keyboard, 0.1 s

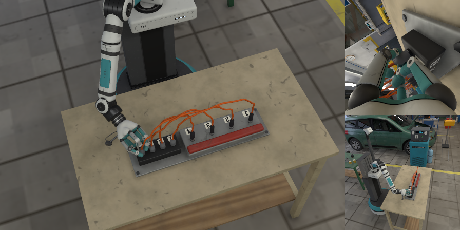R -201 1745 950, 61 41 -68, 68 15 71, 12, tips 0 -18 150, -20 7 93, 0 11 140, -12 7 143, -26 -9 108. Base. Camera 2618, -4 84 54, 100 4 0

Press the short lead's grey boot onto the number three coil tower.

> a1 l1 x12
